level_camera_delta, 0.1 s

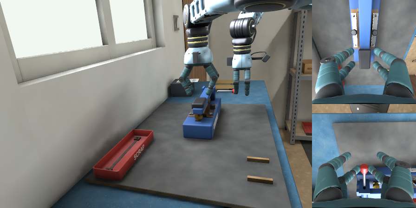R 303 232 822, 1 100 0, -36 0 -93, 57, tips 19 -37 131, 19 37 131, -19 16 131, -19 -16 131. L 121 184 691, 0 100 1, 94 0 -35, 43, tips 19 30 131, 19 -30 131, -19 -30 131, -19 30 131. Base. Camera 336, -3 30 95, 99 10 0

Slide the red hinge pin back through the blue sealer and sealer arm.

R500501500500500501501t500500500i500500500m500483493r500517493 L483487454499500500500t500500500i500500500m500500500r500500500 B500500500
